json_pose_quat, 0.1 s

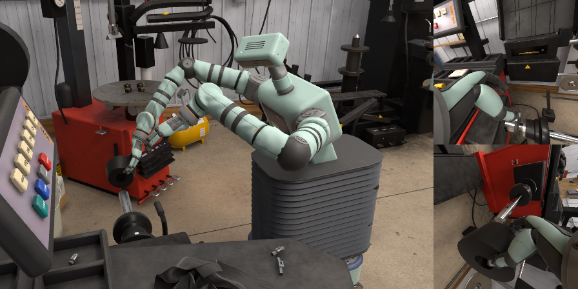R 739 -211 655, 60 -16 -78, 10 99 -13, 64, tips 14 3 105, 18 80 105, 4 80 105. L 692 215 925, 37 -42 -83, -80 -59 -6, 46, tips 13 -10 105, 18 -68 105, 4 -68 106. Camera 878 1278 1403, -30 -86 -41, -95 33 1
{"right": {"position": [0.739, -0.211, 0.655], "rotation": [0.319, 0.026, 0.944, -0.078], "gripper": 0.064, "thumb": [0.014, 0.003, 0.105], "index": [0.018, 0.080, 0.105], "middle": [0.004, 0.080, 0.105]}, "left": {"position": [0.692, 0.215, 0.925], "rotation": [0.106, 0.849, -0.439, 0.274], "gripper": 0.046, "thumb": [0.013, -0.010, 0.105], "index": [0.018, -0.068, 0.105], "middle": [0.004, -0.068, 0.106]}}

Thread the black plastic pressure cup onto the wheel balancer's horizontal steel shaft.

{"right": {"position": [0.745, -0.215, 0.637], "rotation": [0.319, 0.027, 0.943, -0.086], "gripper": 0.049, "thumb": [0.016, 0.047, 0.094], "index": [0.017, 0.052, 0.104], "middle": [0.003, 0.063, 0.103]}}
